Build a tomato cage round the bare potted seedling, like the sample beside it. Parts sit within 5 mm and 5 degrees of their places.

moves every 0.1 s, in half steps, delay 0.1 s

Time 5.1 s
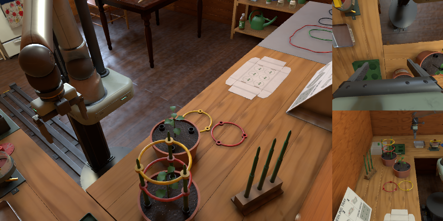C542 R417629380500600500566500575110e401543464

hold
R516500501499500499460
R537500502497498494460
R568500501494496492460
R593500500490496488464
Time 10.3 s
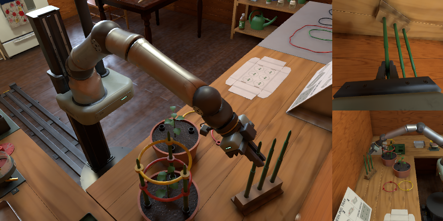C542 R554638353563570467546500589010e448578429

R474424516500504500500
R456444532500506500500
R439464544500508500500
R427478552500510500500
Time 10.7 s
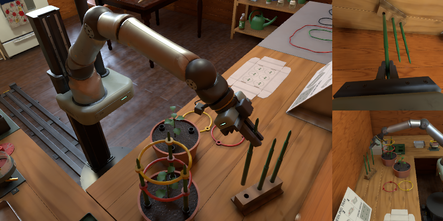C542 R547624359562570465549500587010e440566438

R417488556501510501500
R413492561500510503500
R413492561500510503500
R416492563501510501500
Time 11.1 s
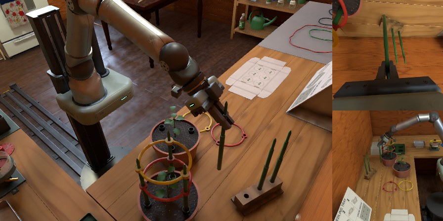C542 R528621371559570460556500583010e426551453

R415494561500510500500
R415492561500510500500
R415492561501510501500
R421492555501510501500
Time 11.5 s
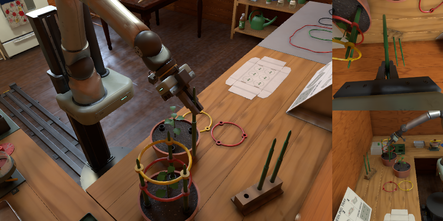C542 R509619385556570455562500578010e412543469

R432494549500508500500
R453496535501506501500
R472498521501504501500
R487500507
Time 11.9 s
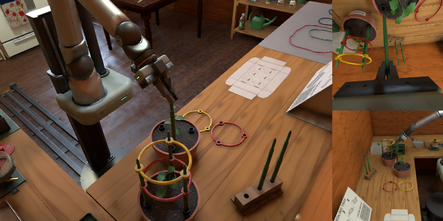C542 R496618394553570453567500575010e403541478

R494498503
hold
hold
R501514499
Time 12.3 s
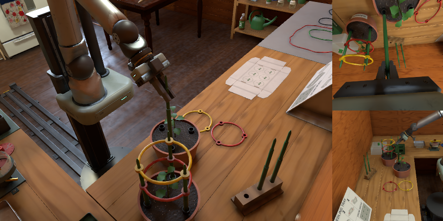C542 R495618395553571453567500574010e402541479

R501528499
R501536499
R500540500
R500550500
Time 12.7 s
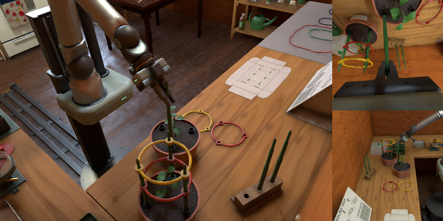C542 R495624395553570453567500574010e405542476

R500558500
R500562500
R499562501
R500546500
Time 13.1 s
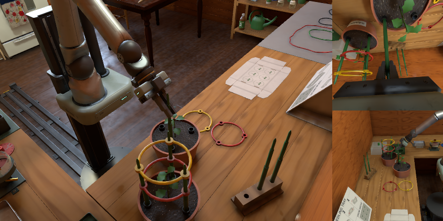C542 R495637395553570453567500574010e410543471

R500526500
R500512500
hold
hold
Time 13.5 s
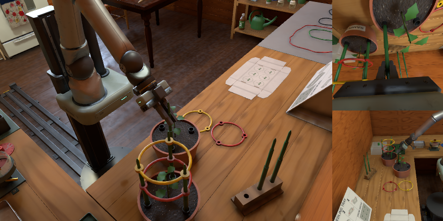C542 R495642395553570453567500574010e412543469

R500502500500500500526
hold
R500500500
hold
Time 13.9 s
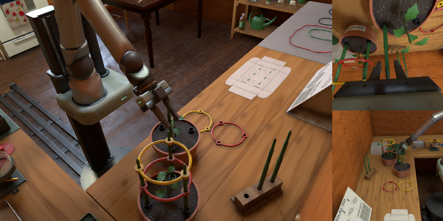C542 R495642395553570453567500574036e412543469

R500490500
R500476500
R500454500
R504430498
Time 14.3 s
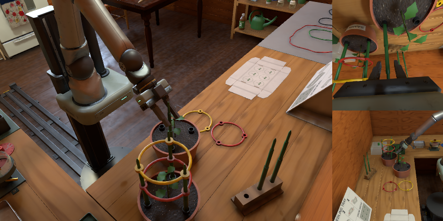C542 R495638395553570453567500574036e409543472

R515426492
R532440486
R555468477500498500500
R573496470500496500500
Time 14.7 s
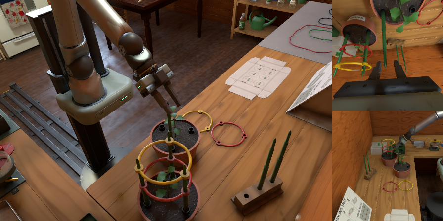C542 R500624392553570453567500575036e409543472

R587514463500496500500
R594522462500496500500
R595524460500496500500
R595526458499496499500
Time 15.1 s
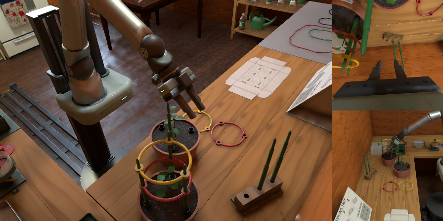C542 R520627385554571455564500577036e426549461

R596526459499494499500
R596526462
R594526459500496500500
R594526459499496499500
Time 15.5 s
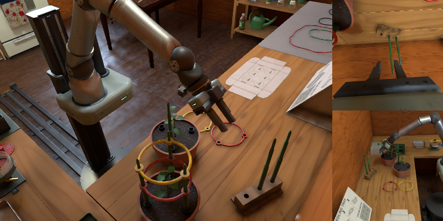C542 R541633376555571456562500579036e442560450

R582526454499496499500
R565524454499496499500
R541516459
R519508477500498500500
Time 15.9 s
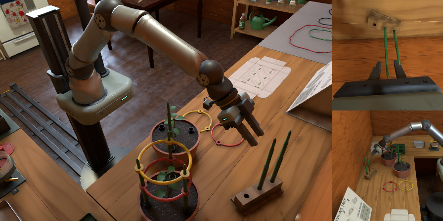C542 R557639366557571458560500580036e453574441

R508502491
hold
hold
hold
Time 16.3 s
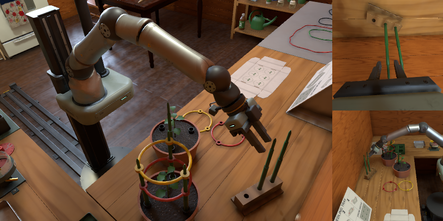C542 R559639364557571458559500581036e454575439

hold
hold
R508510494
R517522488
R526534481
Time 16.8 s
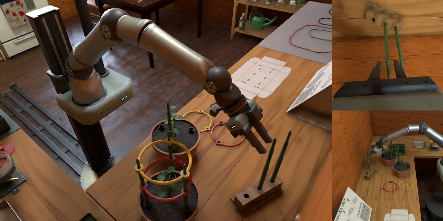C542 R561642363557571458559500581036e456578438

R529536478
R525530482
R515518490
R506508497
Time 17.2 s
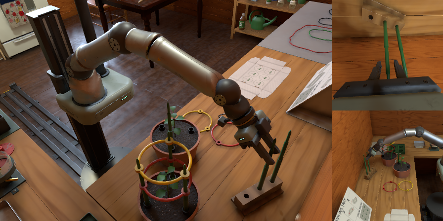C542 R566648359557571458559500581036e461586435

hold
R500500500
hold
R500500500500500500464
hold
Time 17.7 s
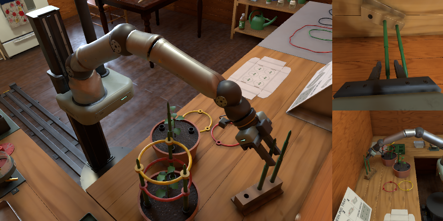C542 R566648359557571458559500581032e461587435

hold
hold
R500498500
R500488500
R500470500
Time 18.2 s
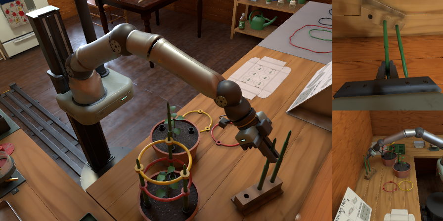C542 R566648359557571458559500581010e461586435

R500444500
R499422501
R490416507501502499500
R484424517500504500500
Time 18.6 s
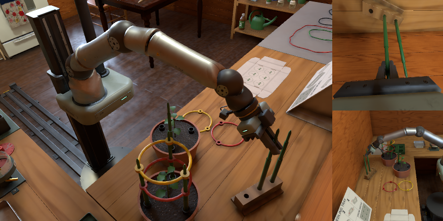C542 R566634359557571458559500581010e458582436

R471440533500506500500
R458458548500510500500
R445474558500512500500
R437488570500514500500
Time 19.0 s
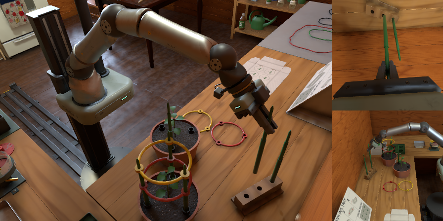C542 R558622368555570455564500577010e451567448

R433494574500516500500
R431492573501516501500
R431494573501514501500
R433494574501514501500
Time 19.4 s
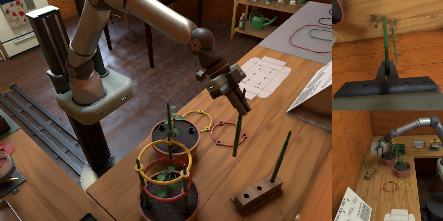C542 R543621384550570449572499569010e441554465

R433494574500516503500
R433492574500516503500
R433492574500516500500
R434492573500516500500
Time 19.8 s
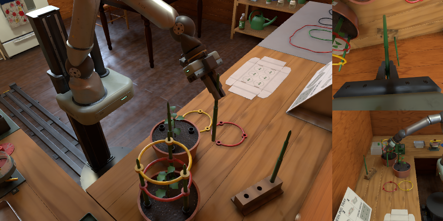C542 R528619400543571444579499561010e428547479

R440494567501514501500
R448494558500512503500
R464496541499508501500
R481498523500506500500
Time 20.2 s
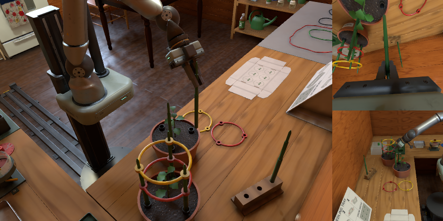C542 R515618414538571440585500553010e415543483

R492500509
R497498506
hold
hold
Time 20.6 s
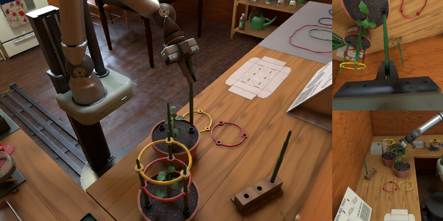C542 R513618416537571440586499551010e413543483

hold
R501514499
R500528497
R499536499
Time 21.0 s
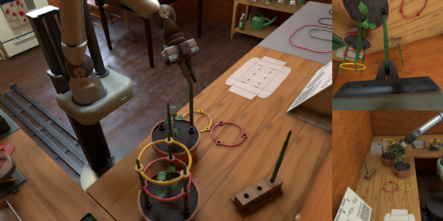C542 R513621416537571440586499551010e415543483

R499540501
R501550501
R500558500
R500562500
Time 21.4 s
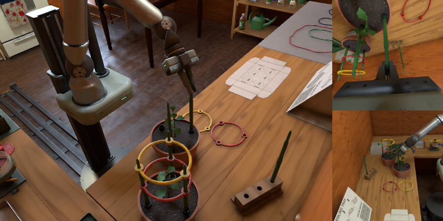C542 R513632416537571440586499551010e421544484

R500560500
R500546500
R500526500
R499512501
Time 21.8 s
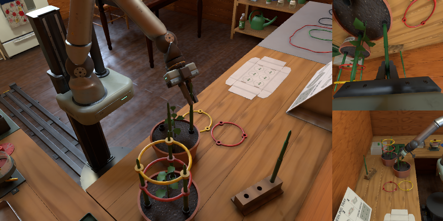C542 R513641416537571440586499551010e428546487

hold
hold
R500502500500500500500
hold
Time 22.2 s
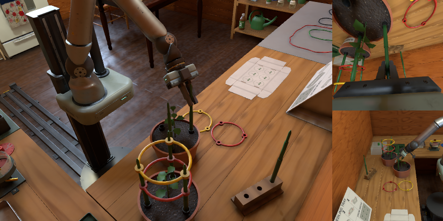C542 R513642416537571439586499551010e428546487

hold
R501502499500500500526
hold
hold
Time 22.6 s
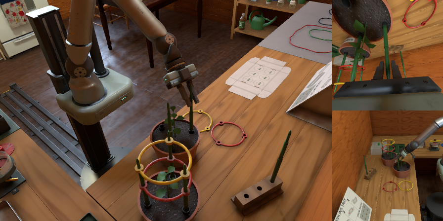C542 R513642416537571439586500551036e428547487

hold
R500496500
R500484500
R500468500
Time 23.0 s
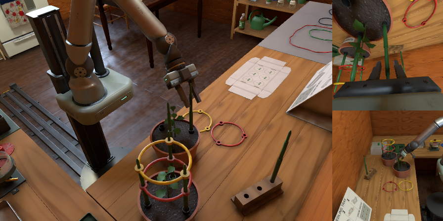C542 R513641416537570439586500551036e427546487

R501444499
R504426496
R518430487499500499500
R535452475
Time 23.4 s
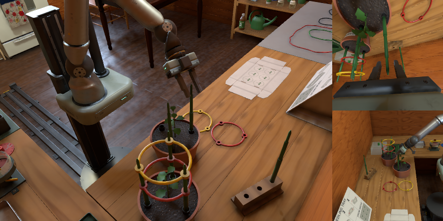C542 R515627414537570439586499551036e420544484

R554482460496500499500
R566504447494500497500
R578518444493498496500
R580524441493498496500
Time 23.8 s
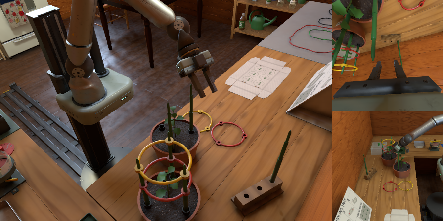C542 R529626404538567437586500552036e435549483

R580526438493498496500
R582528440493498496500
R582528440494500495500
R582526440494500495500
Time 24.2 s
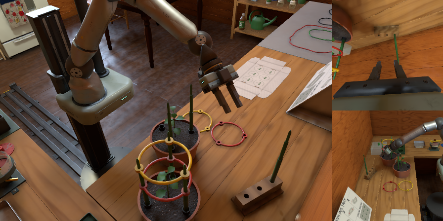C542 R547632391540563434585500552036e454561476

R582526440493498496500
R582526440493498496500
R575524444494498495500
R565522451496498496500
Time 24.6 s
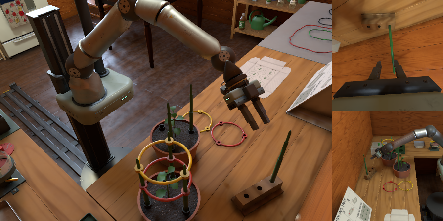C542 R565638378543559432585500553036e468576466

R546514466
R526508481497500497500
R513502493
R507500498
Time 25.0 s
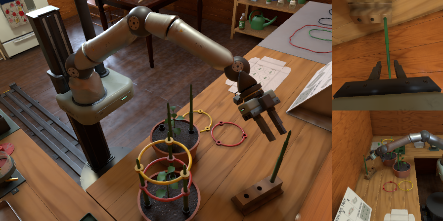C542 R572640373544558431585500553036e472584461

hold
R501500499
hold
hold
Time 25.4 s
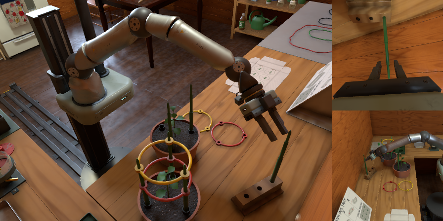C542 R572640372544557431585499553036e472584460

R505508491
R514518480
R520526467
R522528463
